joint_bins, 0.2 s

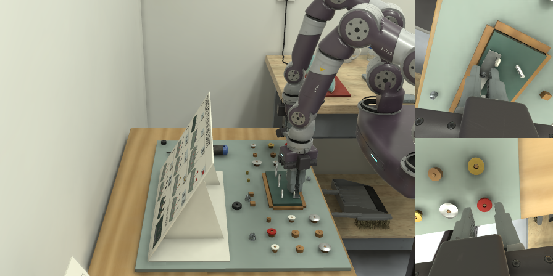R joints 16 6 43 115 1 15 -17, 317 -263 59, 0 0 -100, 0 -100 0, 32. L joints -28 21 33 108 0 18 133, 348 34 45, 1 0 -100, 97 25 1, 14. Torso joints 697. Base. Camera 604 1219 781, -1 -90 -44, -100 1 0

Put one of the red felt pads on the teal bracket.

128 128 131 126 128 128 128 86 127 130 127 128 126 128 212 37 129 128 128 128
